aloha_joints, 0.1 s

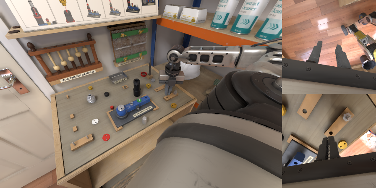R joints 99 105 -111 115 -98 79 64, 272 -482 67, 0 0 -100, -80 -60 0, 5. L joints 122 80 -101 128 107 -102 4, 310 309 239, 0 0 -100, -71 -70 0, 35. Torso joints 474. Base. Head -49 44. Camera 94 -62 471, 47 -54 -69, -75 -66 0
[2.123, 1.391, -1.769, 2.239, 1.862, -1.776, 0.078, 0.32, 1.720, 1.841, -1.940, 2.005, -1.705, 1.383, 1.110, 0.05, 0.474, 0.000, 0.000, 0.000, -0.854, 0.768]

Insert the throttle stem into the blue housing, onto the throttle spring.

[2.122, 1.391, -1.769, 2.238, 1.862, -1.776, 0.077, 0.32, 1.736, 1.797, -1.867, 2.075, -1.670, 1.470, 1.162, 0.00, 0.474, 0.000, 0.000, 0.000, -0.854, 0.768]
